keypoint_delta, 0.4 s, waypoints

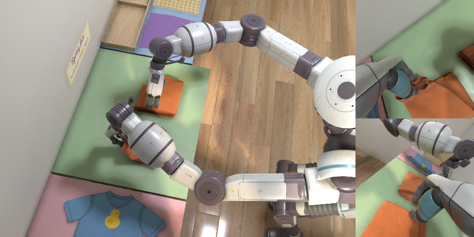R -7 1514 1013, 0 100 0, -28 0 -96, 29, tips 21 33 154, 30 83 154, 6 83 155. L -128 1566 830, 50 86 -9, 85 -51 -16, 0, tips 19 -47 154, 29 -66 155, 6 -65 155. Base. Camera 2389, 5 85 52, 100 -6 0

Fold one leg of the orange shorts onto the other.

R500500500501500504499500496t500500500i500500500m500500500 L486519502508495500509496499t507467486i499524489m501511495 B500500500
